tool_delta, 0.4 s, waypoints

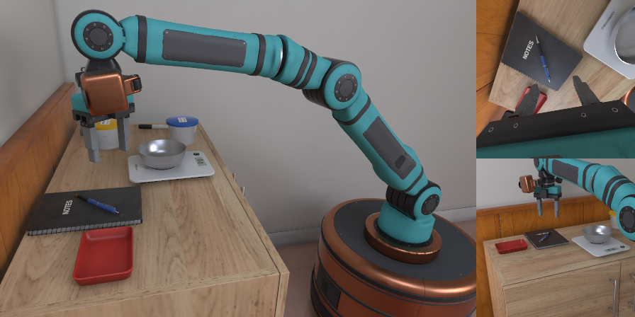R -250 267 638, 0 100 0, 49 0 87, 66. Camera 403, 2 39 92, 100 -5 0

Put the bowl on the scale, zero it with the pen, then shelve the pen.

done
